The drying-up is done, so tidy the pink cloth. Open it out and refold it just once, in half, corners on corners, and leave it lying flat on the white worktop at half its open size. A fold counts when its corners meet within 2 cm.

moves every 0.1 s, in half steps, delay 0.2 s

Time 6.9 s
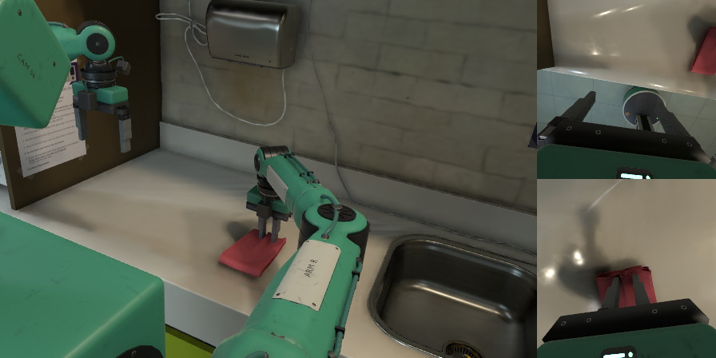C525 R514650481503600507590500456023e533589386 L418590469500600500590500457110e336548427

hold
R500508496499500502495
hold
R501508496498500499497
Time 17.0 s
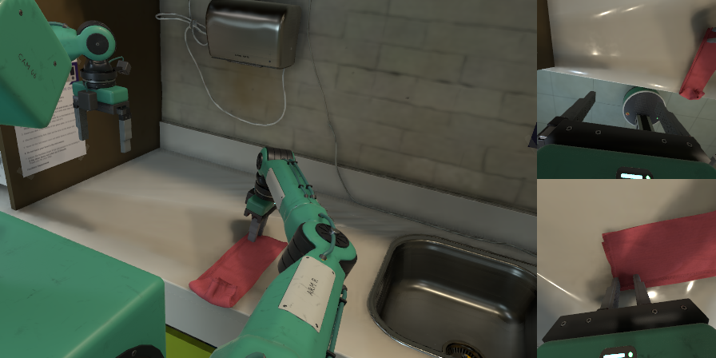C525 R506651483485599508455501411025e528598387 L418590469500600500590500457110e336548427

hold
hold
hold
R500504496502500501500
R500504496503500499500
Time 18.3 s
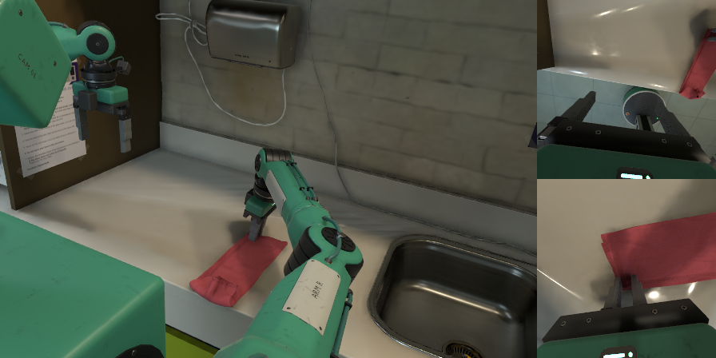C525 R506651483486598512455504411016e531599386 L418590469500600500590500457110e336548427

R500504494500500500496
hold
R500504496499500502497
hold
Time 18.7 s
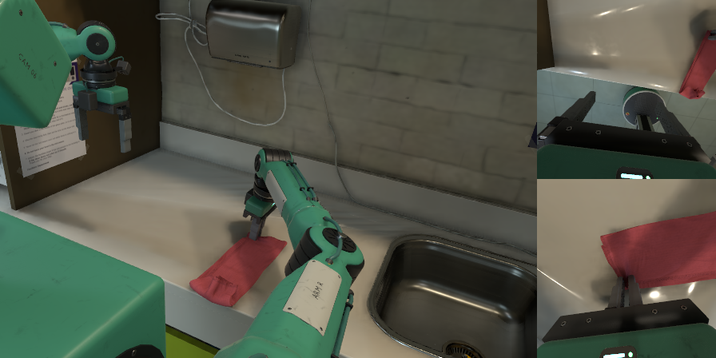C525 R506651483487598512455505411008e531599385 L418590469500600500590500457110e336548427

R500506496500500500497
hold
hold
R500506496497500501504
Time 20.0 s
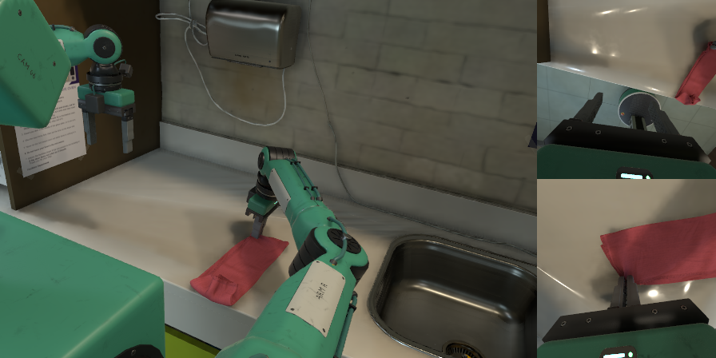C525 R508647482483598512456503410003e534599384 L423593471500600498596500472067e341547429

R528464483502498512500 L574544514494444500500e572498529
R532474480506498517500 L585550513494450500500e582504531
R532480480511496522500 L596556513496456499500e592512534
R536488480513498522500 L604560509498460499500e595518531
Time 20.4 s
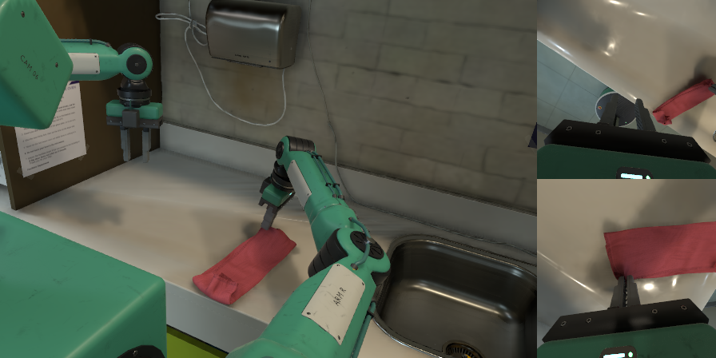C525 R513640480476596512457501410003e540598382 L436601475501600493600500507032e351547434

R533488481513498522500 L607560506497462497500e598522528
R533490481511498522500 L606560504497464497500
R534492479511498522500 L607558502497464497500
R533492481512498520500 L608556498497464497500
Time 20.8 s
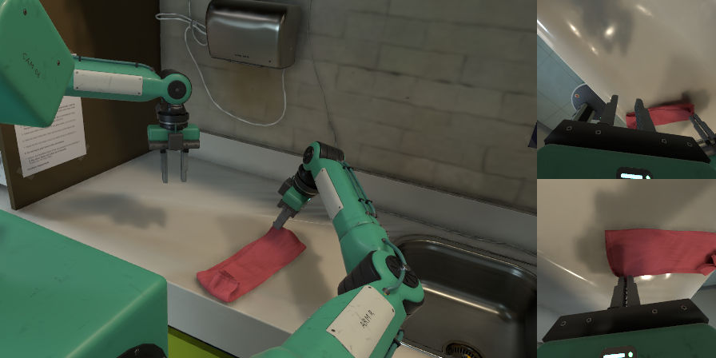C525 R521637476460589521458502409003e553604373 L460615477504599491593500538032e375551441

R534494479512498520500 L609554496497466497500e611532508
R533498481512498520500 L609552496499468497500e611534501
R534504479510498517500 L612550495499470497500e612542495
R533508481510498517500 L613550493499470497500
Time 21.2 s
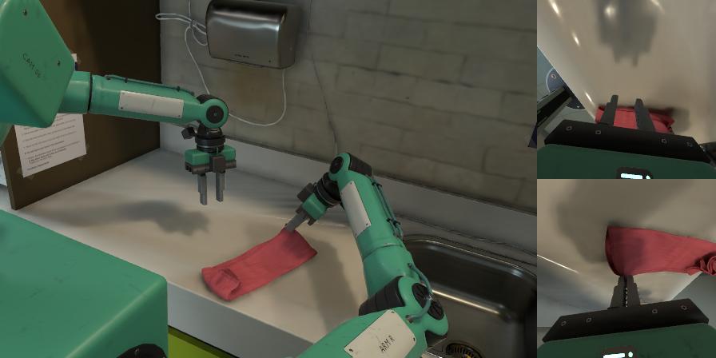C525 R527636473449582526459503409003e558608368 L480626478507599489582500557032e390555443

R532512480511498515500 L611548492499470497500
R531518482509498516500 L610546490500470496500
R531518482509498514500e510520480 L608544489500472496500
R526518484507498514500e506518485 L592536489500476496500
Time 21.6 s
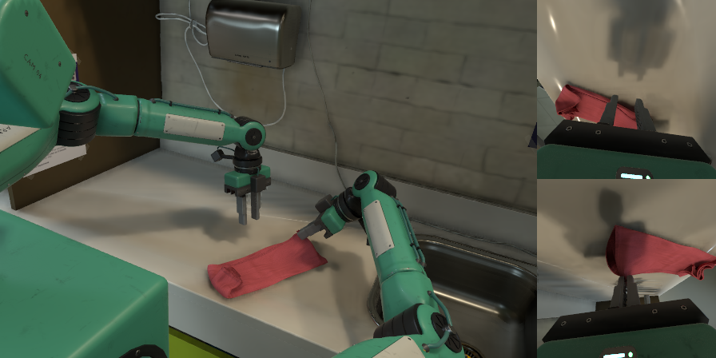C525 R534639469439573531460505409003e563614361 L503636477510599489567501574032e413564441

R520516487507498509500e503516488 L573528490501482498500
R511512489505500509500e500514496 L550518494501486498500
R505504493 L532510496501490498500
R501502496501500503500 L512504496
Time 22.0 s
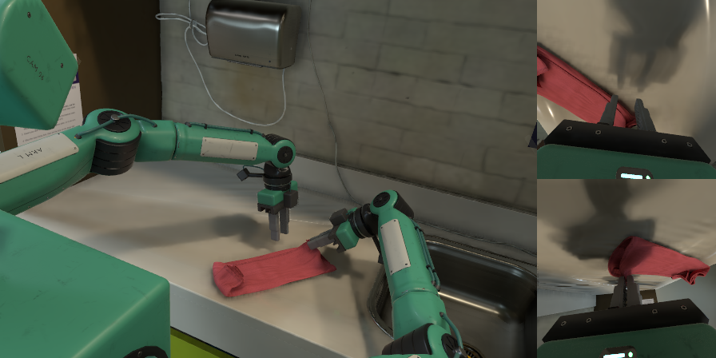C525 R540643466432565534460506408003e566619356 L523644475514599491554501584032e436576433

L501500496
hold
hold
hold
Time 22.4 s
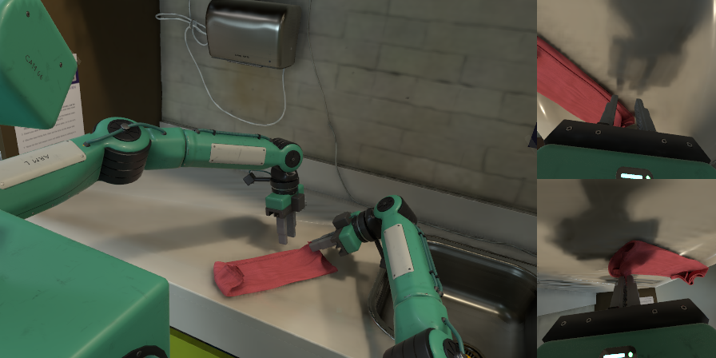C525 R540643466431564534460506408003e566620355 L525645475515599491552500585032e438577431

hold
L494496498
R494496498 L493494497
hold
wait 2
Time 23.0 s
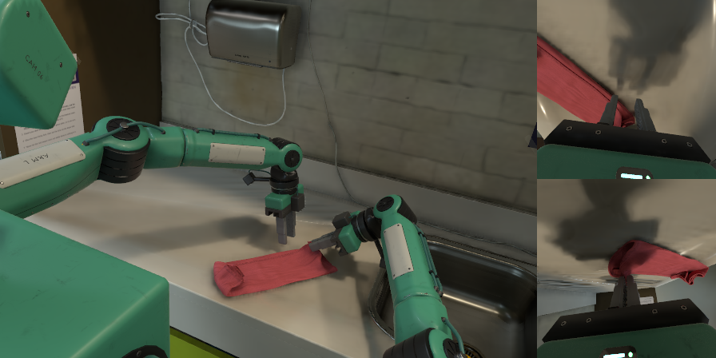C525 R540643466431564534460506408003e566620355 L525645475515599491552500585032e437577432

L495498496500504500500
L488500491502516501500
L484500487501528503500
L484500487501534503500
L486502486503536503500
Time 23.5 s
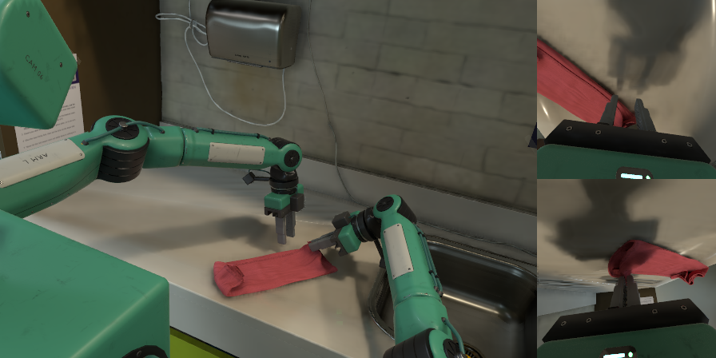C525 R540643466431564534460506409003e566620355 L524645474513599491558500581032e436576432

R498498499 L488504487503536503500
L492504488504534501500
L494506493506532502500
L497508492507532505500
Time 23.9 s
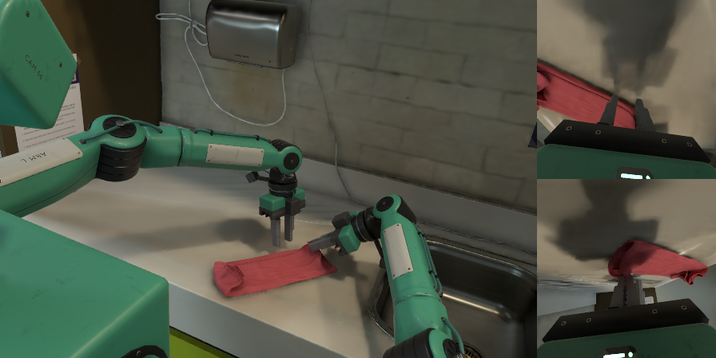C525 R540643466431564534460506409003e566620355 L522646472509599490575500566032e436577433

L506512490510532506500
L513514488512530507500
L518514488512528507500
L514512491509522504500
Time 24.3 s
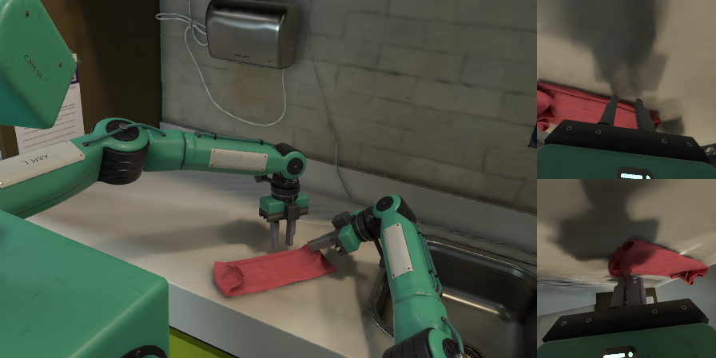C525 R540643466431564534460506409003e566620355 L522648471504600493588500547032e438578431

L507508494
L499506497
L496504499502500501500
L496504499
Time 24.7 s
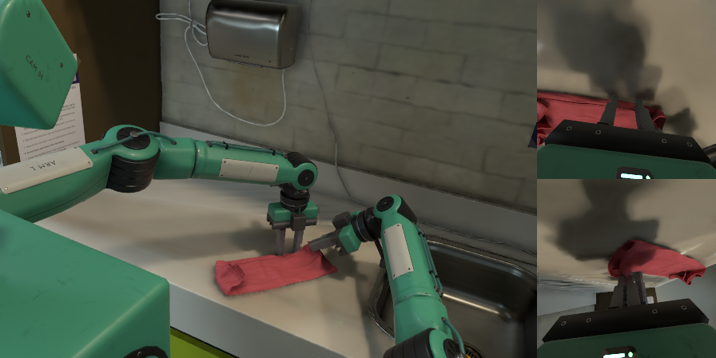C525 R540643466431564534460506409003e566620355 L526651469500600499594500533032e443579428

hold
hold
hold
L496506499
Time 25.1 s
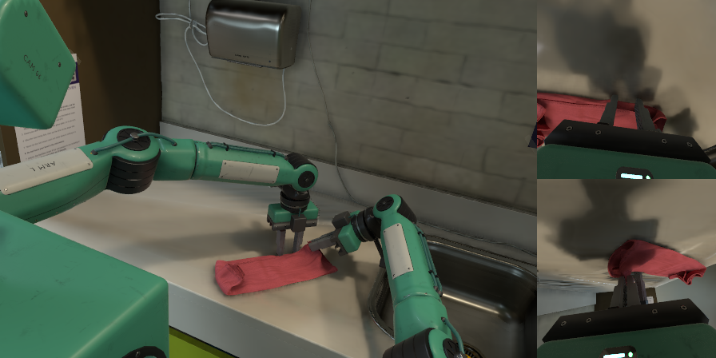C525 R540643466431564534460506409003e566620355 L526651469500600500594500533032e443580428

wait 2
R497492497501500498508 L494506498500498500500
R499486491501502498500 L494506500500496500500
R503480486500506500508 L489506500500494500500
R506476481500508500500 L484506502500492500500
R504476478500508500500 L477506504500488500500
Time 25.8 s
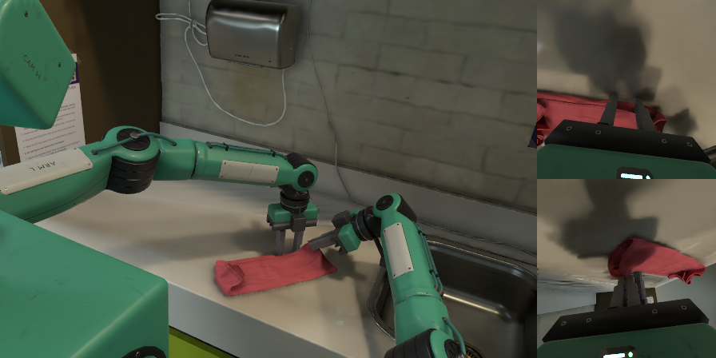C525 R540642465432564535460507409004e567620355 L526651469500600500594500534032e443580428

R506478474500508500500 L472506506500484500500
R506482474500510500500 L468508509500482500500
R509484473500512500500 L466508510500482500500
R509490473501512498500 L461508510500482500500
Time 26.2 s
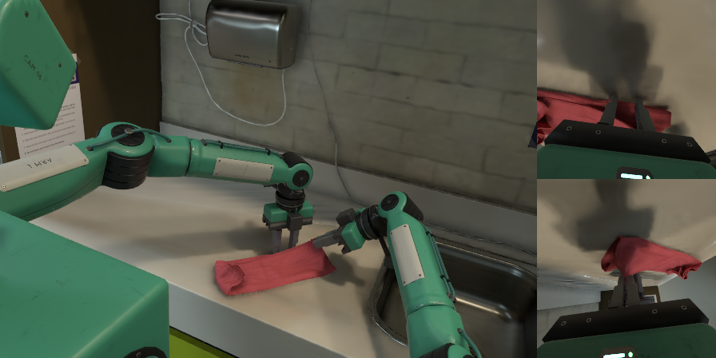C525 R542637460434564540453507412004e572621347 L522651470501600500590500543032e438578431

R508496475501510498500 L461508510501480503500
R506504474500510500500 L461508510501480503500
R506510474500510500500 L464508509500480500500
R505518476500510500500 L467508508500482500500e477496510
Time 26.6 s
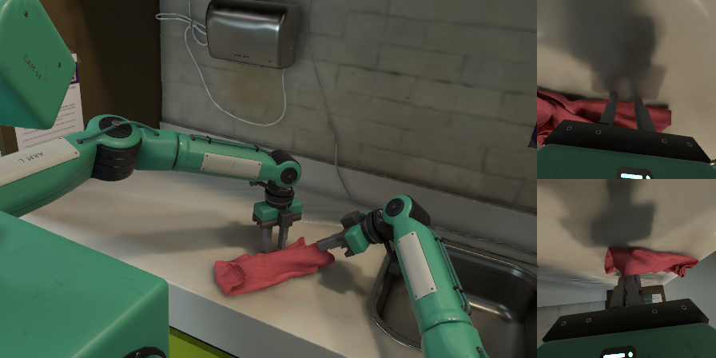C525 R544636455438565545446508416004e577623339 L516651472500600500584500554032e431577435

R506522481503510499500 L469508507500484500500e486494507
R504520484503508499500 L476508506499488502500e490502503
R503516488500506500500 L481508505499490502500
R500508496
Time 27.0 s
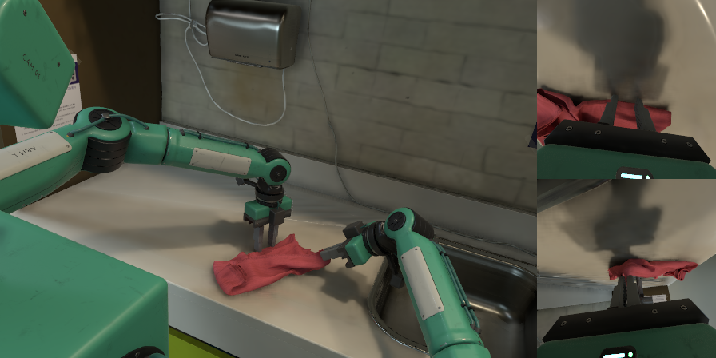C525 R545639451441564549441508420004e578625334 L511651474501600500578499563032e427574437

L491508501
hold
hold
R498498499501500498505 L494490498500498500500
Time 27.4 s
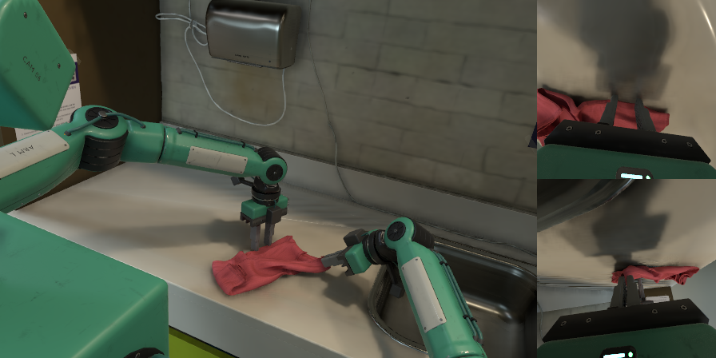C525 R546642449443564551439508421004e579627331 L509651474501600499575500566032e426574437

R498498499501498498500 L499474497498496499500
R496500500501496498500 L521462491496492494500
R495498502501494498500 L543460483493486491500
R494500504503494499500 L561472477491484490500
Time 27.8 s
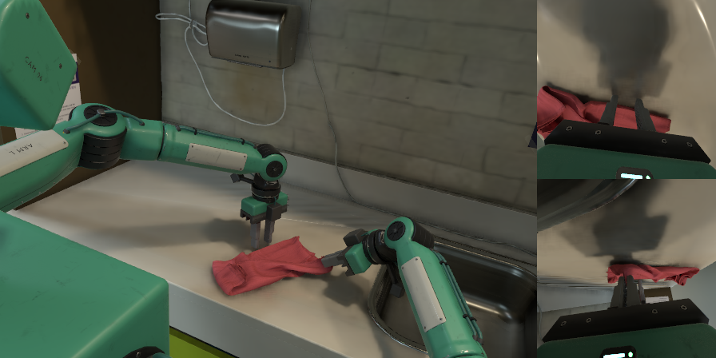C525 R546642450443564551440509421003e579627331 L509648474501600498574500567032e425573438

R493500506503494499500 L565488477489484489500e561522471
R494502504 L558502478491486490500
R494500504501496498500 L545506484493490491500
L529508488496492494500
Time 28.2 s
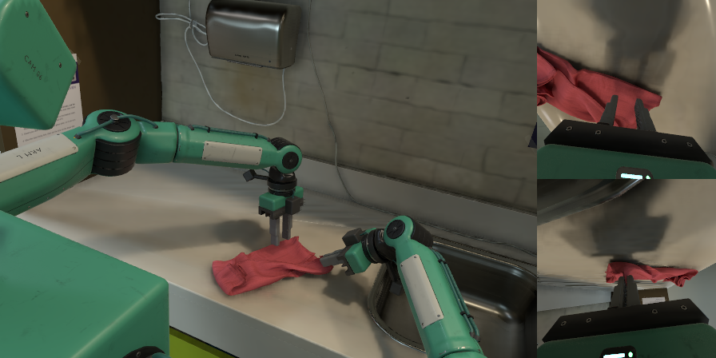C525 R545643451441564549444510418003e578627333 L523644470509599492566500575032e433575434

R496498500501498498500 L518504492497494497500
L507502494
hold
L496498499
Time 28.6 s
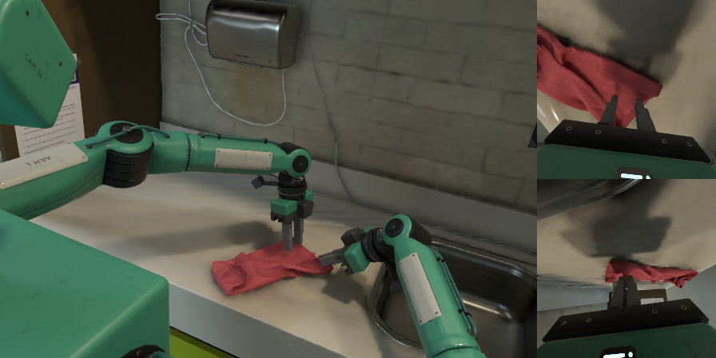C525 R545643451441565548445511417003e578626334 L529646468513599489562501578032e440579430

hold
L499500497
L512506492501496498500
L525512486501490498500
L531516482501488498500
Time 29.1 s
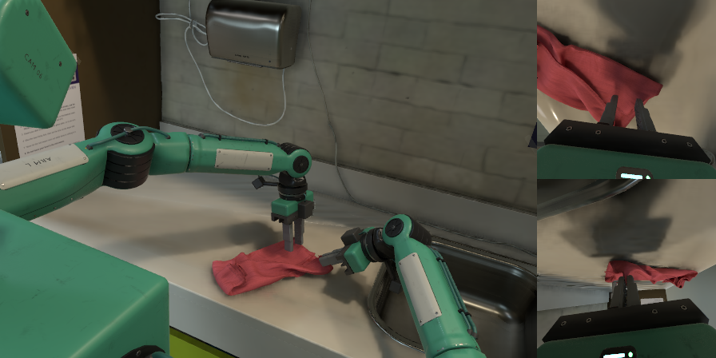C525 R545643451441565548445511417003e578626334 L529646468513599489562500578032e440579430

L528518483501490498500
L517514490501494498500
L504506495
L496504499
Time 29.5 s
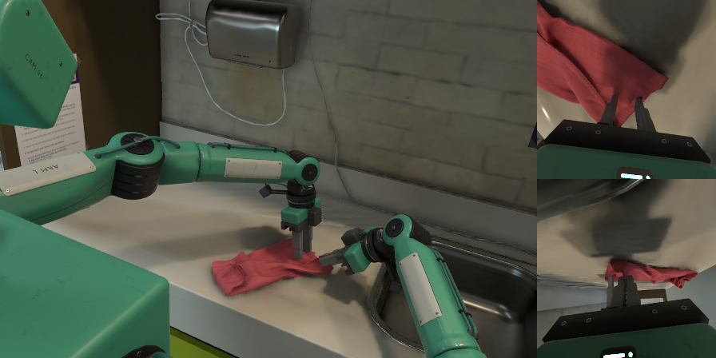C525 R545643451441565548445511417003e578626334 L536650465515598491556500583032e447583425

L495506496
L497506497
L497506497
hold
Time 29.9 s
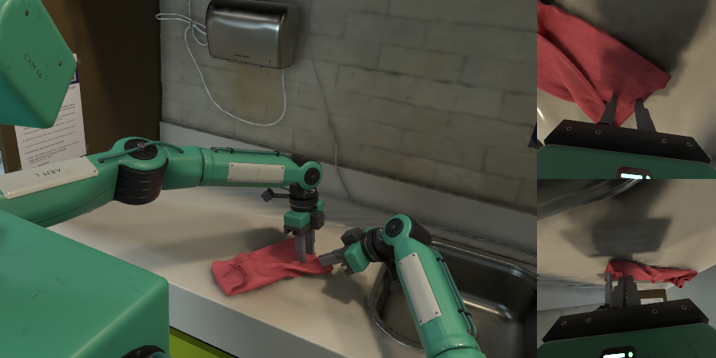C525 R544643451441565548445511417003e577626334 L537650465515598491555499583032e447584425

hold
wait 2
L497504497501500498500
hold
L495504496501500498500
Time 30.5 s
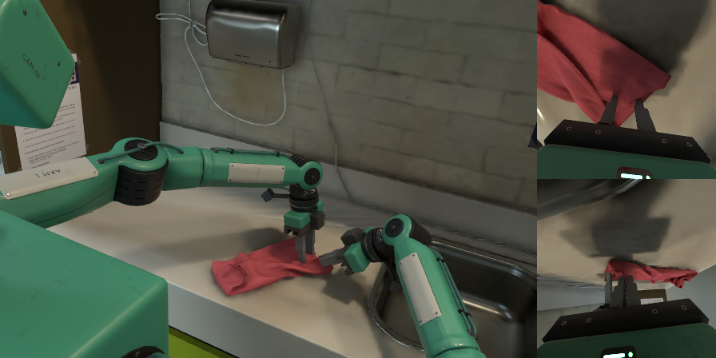C525 R545643451441565548445511417003e577626334 L537650465515598491555499583032e447584425

hold
hold
hold
L495504496500500500495
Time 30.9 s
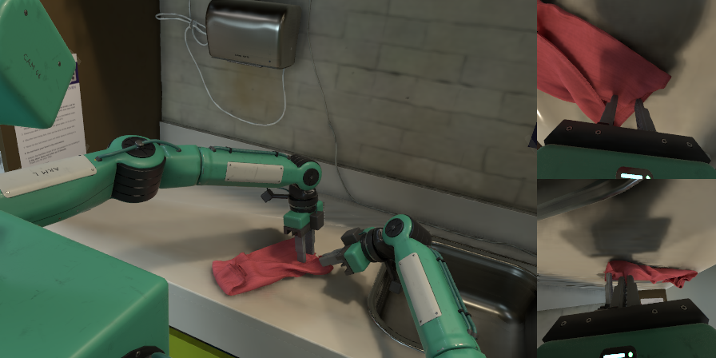C525 R545643451441565548445511417003e577626334 L537650465516598492555498583032e446583426

hold
L497504497500500500495
hold
L497504497500500500495
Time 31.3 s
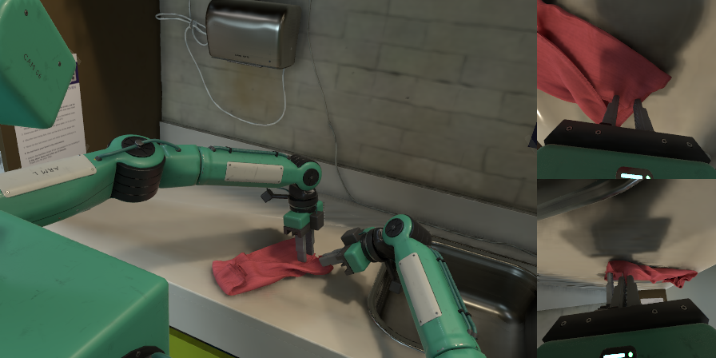C525 R545643451441565548445511417003e577626334 L537650465516598492555497583027e446583426

hold
L494504498500500500495
hold
L495504496500502500496
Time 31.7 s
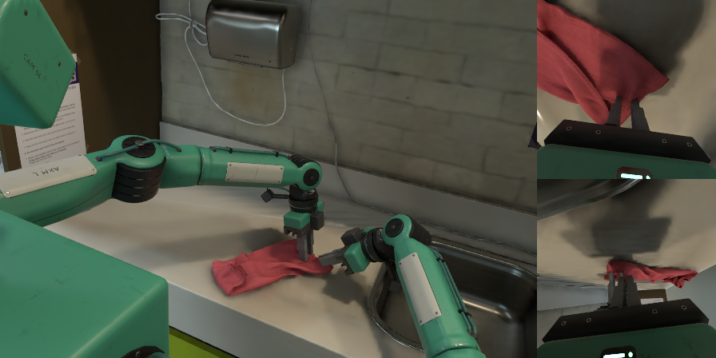C525 R545643451441565548445511417003e577626334 L537650465516598492555497584013e446583426

hold
L497504497500500500497
hold
hold
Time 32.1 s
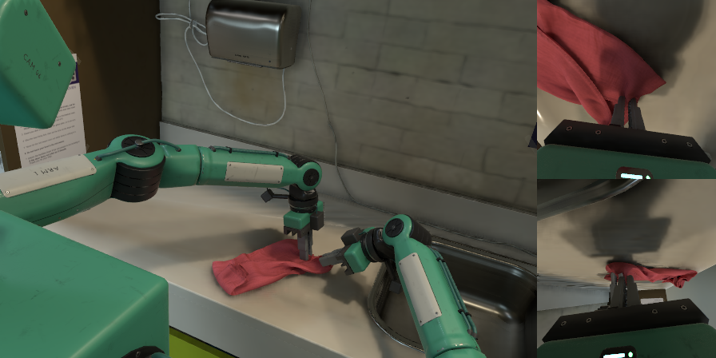C525 R545643451441565548445511417003e577626334 L537650465516598493556497583008e446583426

hold
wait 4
L491486501502506505509
L484470507504512510500
L476446512509520516500
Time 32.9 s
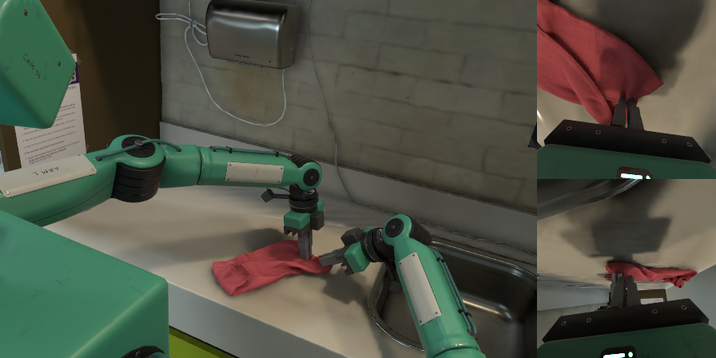C525 R545643451441565548445511417003e577626334 L537650465516598493555497583006e446583426

L471430512512524520500
L470418512511528515500
L470416512507532509500
L467416513502534505500
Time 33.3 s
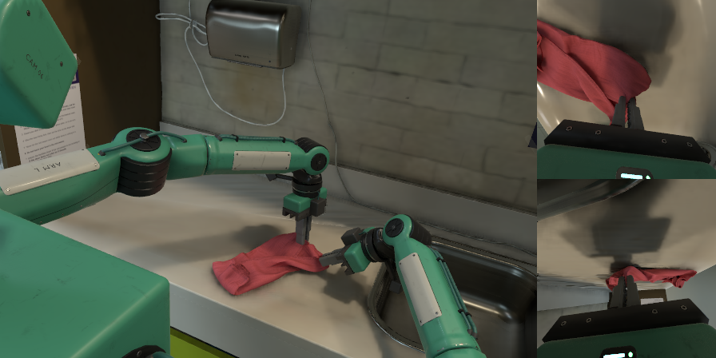C525 R545643451441565548445511417003e578626334 L532637468502600499569499572006e449576423

L470418512501534503500e489460500
L474426507500530500500e491460501
L479442504500522500500
L487468501500512500500
